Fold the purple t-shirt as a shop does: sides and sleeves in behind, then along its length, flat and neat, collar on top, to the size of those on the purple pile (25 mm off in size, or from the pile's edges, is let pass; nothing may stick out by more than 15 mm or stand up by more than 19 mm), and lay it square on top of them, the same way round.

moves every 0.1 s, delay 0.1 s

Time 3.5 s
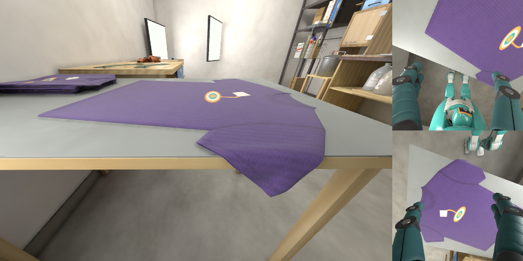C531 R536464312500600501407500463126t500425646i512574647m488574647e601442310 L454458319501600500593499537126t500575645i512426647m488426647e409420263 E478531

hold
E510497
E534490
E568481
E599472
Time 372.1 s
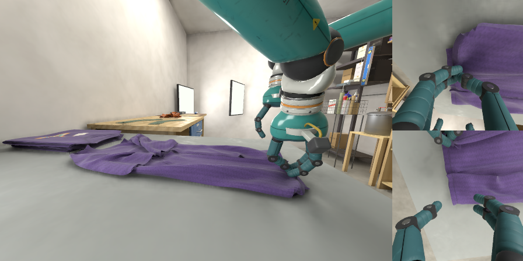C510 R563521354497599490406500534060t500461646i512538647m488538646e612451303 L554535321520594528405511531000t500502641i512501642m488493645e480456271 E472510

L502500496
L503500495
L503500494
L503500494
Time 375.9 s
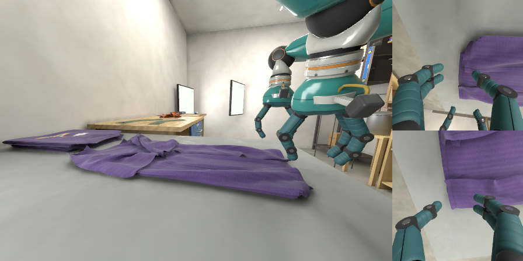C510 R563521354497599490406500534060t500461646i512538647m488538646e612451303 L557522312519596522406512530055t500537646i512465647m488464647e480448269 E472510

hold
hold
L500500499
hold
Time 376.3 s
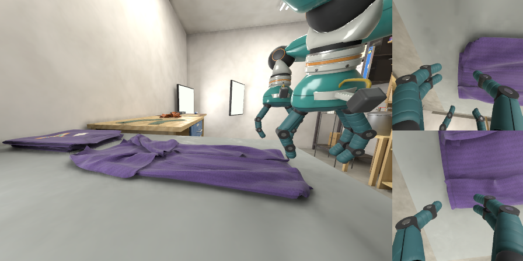C510 R563521354497599490406500534060t500461646i512538647m488538646e612451303 L557521312519596522405512531059t500538646i512462647m488462647e480448269 E472510

hold
R502501500t500504500i500496500m500496500 L500502500t500495500i500504500m500505500
R504503499501499500500t500505500i500495500m500495500 L499504499500500501500i500505500
R507506499502498500500t500505500i500495500 L499507497500500502500i500505500m500505500
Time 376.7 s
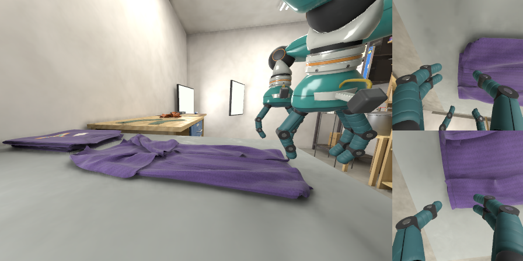C510 R564521354497599490406500534057t500462646i512537647m488536647e612451303 L557522311519596521405511531056t500536646i512463647m488464647e480447269 E472510

R510509499503498500500t500504499 L499509496500499503500t500496499i500503499m500503499
R511511499503498500500t500512497i500491498m500491498 L498511496501499503500t500490498i500507499m500507499
R510513498503497500500t500504499i500497499m500497499 L498513497501500504500t500499500i500501500m500501500
R508514498504497499500t500498500i500501500m500500501 L499514497500500504500t500502500
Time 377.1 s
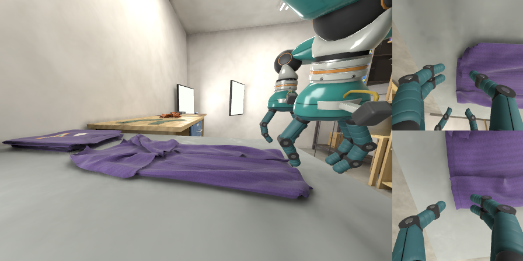C510 R568525354497600494405499531042t500471644i512530646m488530646e614450300 L556526310514596522405507530042t500529645i512469646m488470646e482448268 E472510

R507514499504497499500i500503501m500503501 L500514498500499504500m500498500
R504514499503497500500t500496501 L500514499501499503500
R502515500503498500500 L500514499501500502500
R501515500 L500513499500500501500
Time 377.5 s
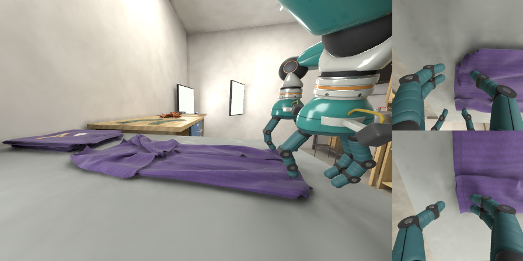C510 R570531353498600499404498526048t500467645i512532647m488532647e615449298 L556532309509597523404502529047t500533645i512468647m488468647e485451267 E472510

R500514500 L500512500
R500511500500499500500 L500509500
R500508500 L500506500
L500503500
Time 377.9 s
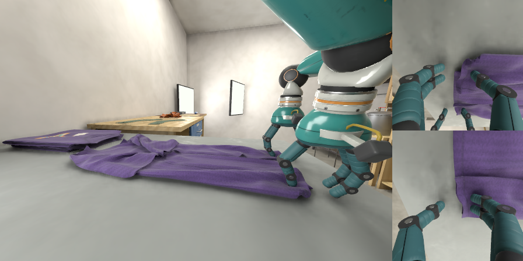C510 R570536354498600500403498525048t500467645i512532647m488531646e615451299 L556536309509597523404502529048t500533645i512468647m488468646e487454267 E472510

hold
R500502499t500504499i500497499m500497500 L499501501t500496500i500504500m500503500
R499502499t500503500i500497500 Lt500497500
R498502500t500506499i500495499m500496500 L498500501t500494499i500505499m500505499
R498502500t500514497i500489498m500490498 L498500501t500486497i500511498m500511498
